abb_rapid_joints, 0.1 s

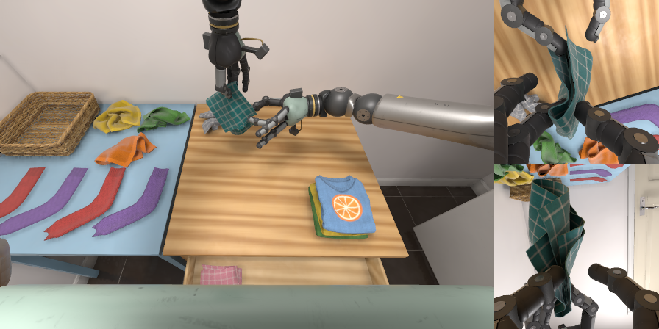R joints 88 47 -111 94 8 45 -11, 573 -19 1064, -4 99 -14, -100 -4 1, 22, tips 0 -21 145, 23 100 131, 0 19 147, -23 103 129. L joints 128 4 -123 73 -74 45 130, 594 45 1121, -1 0 -100, -91 42 1, 1, tips 0 6 143, 23 -46 152, 0 -12 148, -23 -45 152. Torso joints 728. Base. Head 0 54. Camera 129 -2 1444, 58 0 -82, 0 -100 0
T_ROB_R: MoveAbsJ [88.1,47.4,-110.7,93.5,7.9,45.4,-11.3], vmax, fine, tool0;
T_ROB_R: g_MoveTo 21.9;
T_ROB_R: Set_thumb [0.0,-20.6,145.1];
T_ROB_R: Set_index [23.0,100.2,131.4];
T_ROB_R: Set_middle [0.0,19.0,146.7];
T_ROB_R: Set_ring [-23.0,102.7,128.8];
T_ROB_L: MoveAbsJ [128.4,3.7,-123.3,73.3,-73.5,45.3,130.0], vmax, fine, tool0;
T_ROB_L: g_MoveTo 0.9;
T_ROB_L: Set_thumb [0.0,6.3,143.1];
T_ROB_L: Set_index [23.0,-46.3,152.4];
T_ROB_L: Set_middle [0.0,-12.4,148.4];
T_ROB_L: Set_ring [-23.0,-45.2,152.3];
Set_torso [728.0];
Set_base [0.0,0.0,0.0];
Set_head [0.1,54.4];

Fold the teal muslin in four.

T_ROB_R: g_MoveTo 15.6;
T_ROB_R: Set_thumb [0.0,-16.6,145.1];
T_ROB_R: Set_index [23.0,102.9,128.9];
T_ROB_R: Set_middle [0.0,15.0,146.7];
T_ROB_R: Set_ring [-23.0,102.8,128.7];
T_ROB_L: g_MoveTo 0.0;
T_ROB_L: Set_thumb [0.0,2.0,141.1];
T_ROB_L: Set_index [23.0,-46.2,152.4];
T_ROB_L: Set_middle [0.0,-5.8,146.1];
T_ROB_L: Set_ring [-23.0,-45.7,152.3];
